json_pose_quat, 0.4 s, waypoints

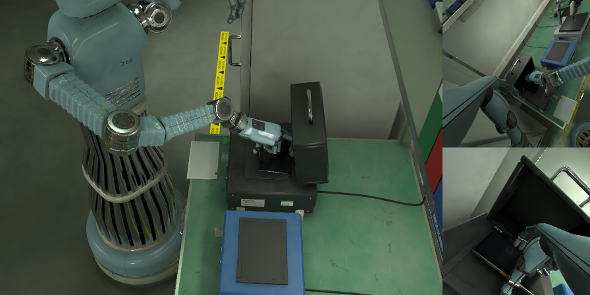R 530 263 932, 3 2 -100, 71 71 3, 96, tips 16 32 128, 25 143 127, 7 145 126, -10 64 58, -22 63 51. L 267 257 1332, -39 -14 -91, -85 -31 42, 108, tips 16 -23 126, 25 -155 127, 6 -155 127, -11 -156 122, -28 -156 103. Camera 1215 -523 2115, -51 43 -75, 66 75 -2
{"right": {"position": [0.530, 0.263, 0.932], "rotation": [0.008, 0.383, 0.924, 0.016], "gripper": 0.096, "thumb": [0.016, 0.032, 0.128], "index": [0.025, 0.143, 0.127], "middle": [0.007, 0.145, 0.126], "ring": [-0.010, 0.064, 0.058], "little": [-0.022, 0.063, 0.051]}, "left": {"position": [0.267, 0.257, 1.332], "rotation": [0.177, 0.800, -0.561, -0.123], "gripper": 0.108, "thumb": [0.016, -0.023, 0.126], "index": [0.025, -0.155, 0.127], "middle": [0.006, -0.155, 0.127], "ring": [-0.011, -0.156, 0.122], "little": [-0.028, -0.156, 0.103]}}

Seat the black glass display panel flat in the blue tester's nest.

{"right": {"position": [0.530, 0.261, 0.920], "rotation": [0.002, 0.384, 0.924, 0.001], "gripper": 0.094, "index": [0.025, 0.140, 0.128], "middle": [0.007, 0.141, 0.128], "ring": [-0.009, 0.064, 0.065], "little": [-0.022, 0.062, 0.057]}, "left": {"position": [0.269, 0.258, 1.332], "rotation": [0.177, 0.799, -0.561, -0.123]}}
